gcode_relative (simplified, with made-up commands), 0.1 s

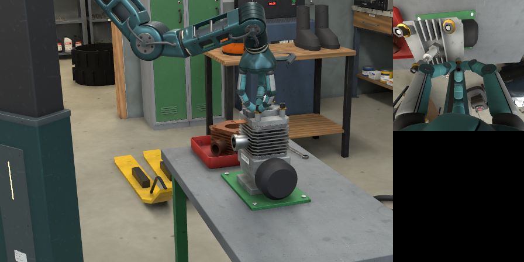R 296 -430 259, -1 -1 -100, -96 -28 1, 10, tips 0 -14 151, 12 7 150, -11 6 152. Base. Camera -1030 -1164 664, 78 55 -30, 57 -82 -3

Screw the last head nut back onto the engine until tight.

G91 G1 X-0.1 Y0.4 Z-0.2 A0.4 B0.0 C-1.3 S0.0
M100 (index) 1.1 -0.1 0.8
